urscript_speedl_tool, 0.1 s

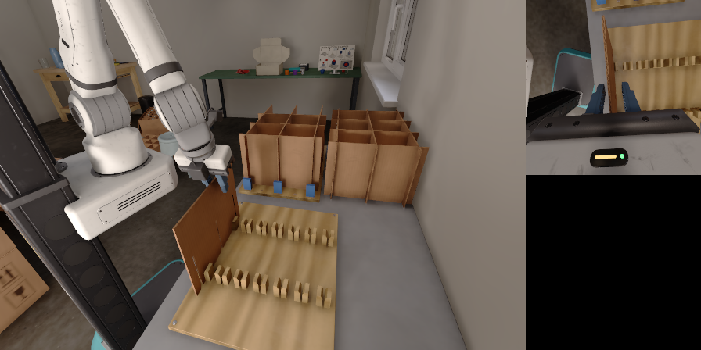R -127 321 494, 9 94 33, 96 0 -26, 28. Base. Camera 502, -3 52 86, 100 6 0

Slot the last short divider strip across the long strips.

speedl(in_tool([-0.006, -0.001, 0.021, 0.00, 0.00, 0.00]), a=5)
rq_move(191)
set_base([0.000, 0.000, 0.00])
